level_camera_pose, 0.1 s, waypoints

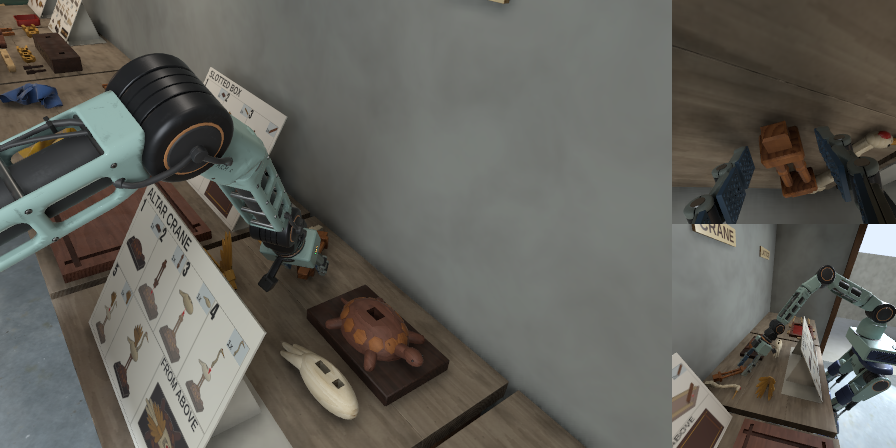R -29 661 851, 15 77 62, -97 0 23, 63. Base. Camera 691, 3 55 84, 100 -6 0
R493665463515577562403500523063 B500500500

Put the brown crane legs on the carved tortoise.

R493665463514577563403500522023
